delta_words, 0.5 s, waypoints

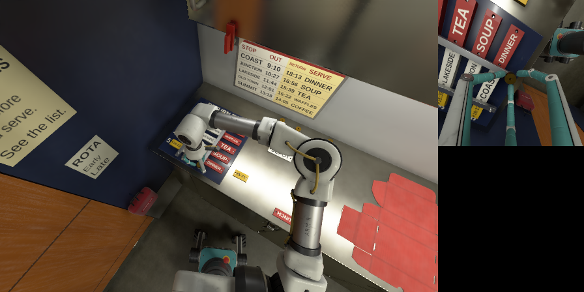R -91 770 293, 0 100 0, -53 -1 -85, 31, tips 0 -22 199, 19 11 200, -20 10 199. Base. Camera 819, 0 89 45, 100 0 0

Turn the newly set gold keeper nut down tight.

R away 1 ccw 76 open 1t500500500i500500500m500500500 B500500500
